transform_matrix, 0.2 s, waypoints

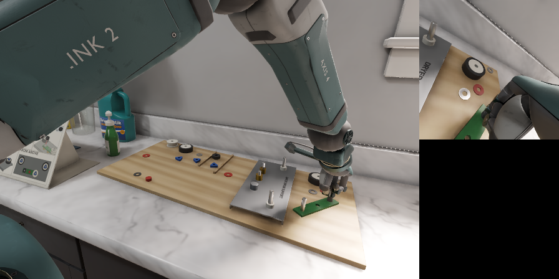R 699 -196 27, 0 0 -100, 95 -31 0, 0, tips 21 44 80, 16 53 126, 6 44 75. Base. Camera 103 -232 362, 76 55 -34, 60 -80 3
matrix: 0.311 0.950 0.004 0.699 0.950 -0.311 -0.003 -0.196 -0.002 0.005 -1.000 0.027; gripper: 0.000; thumb: 0.021 0.044 0.080; index: 0.016 0.053 0.126; middle: 0.006 0.044 0.075
base: 0.000 0.000 0.000

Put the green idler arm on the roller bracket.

matrix: 0.319 0.948 0.003 0.698 0.948 -0.319 -0.003 -0.201 -0.002 0.004 -1.000 0.026; index: 0.016 0.051 0.125; middle: 0.006 0.043 0.075
